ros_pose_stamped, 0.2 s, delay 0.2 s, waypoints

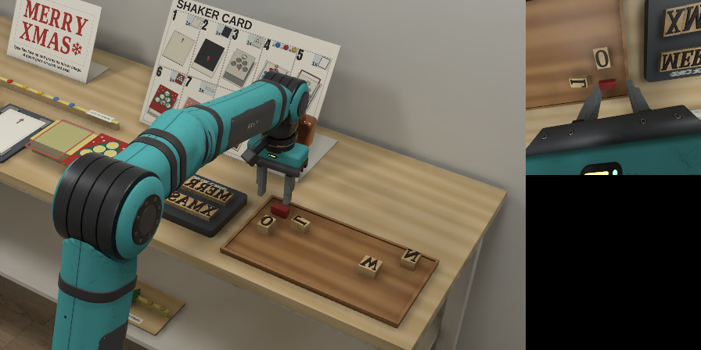R 773 124 863, 0 1 -100, -18 98 1, 45. Camera -375 -634 1923, 66 46 -59, 59 -81 4
pose: {position: {x: 0.7726, y: 0.1237, z: 0.8629}, orientation: {x: -0.088, y: 0.996, z: 0.005, w: 0.001}}
gripper: {position: 0.0448}

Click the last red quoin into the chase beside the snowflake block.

pose: {position: {x: 0.7758, y: 0.1111, z: 0.8566}, orientation: {x: -0.053, y: 0.999, z: 0.002, w: 0.002}}
